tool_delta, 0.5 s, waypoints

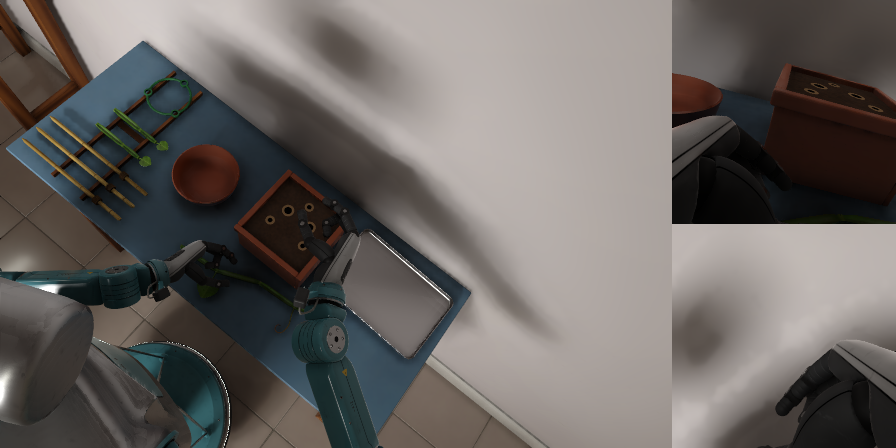R 70 782 315, -50 14 86, 86 -6 51, 19, tips 15 23 124, 15 70 125, 6 43 74. L -96 1056 273, 80 56 -19, -24 0 -97, 21, tips 15 -22 124, 15 -72 125, 6 -44 74. Base. Camera 1100, 12 93 35, 99 -13 0

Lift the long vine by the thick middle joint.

R500500500500500500499t500501500i500500500m500501500 L522503529499500500500t500500500i500500500m500500500
